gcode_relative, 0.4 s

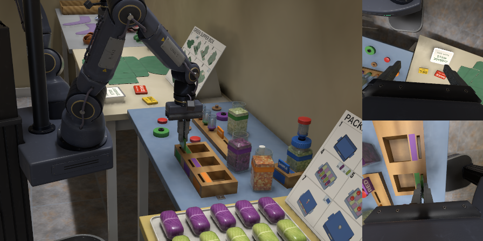R 344 -305 85, 0 0 -100, -97 24 0, 5. L 328 256 286, 0 0 -100, 0 100 0, 110. Base. Camera -404 -1517 742, 48 79 -39, 86 -51 3

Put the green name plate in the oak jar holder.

T1 G91 G1 X-0.5 Y1.8 Z-5.4 A0.0 B0.0 C0.0 S0.1
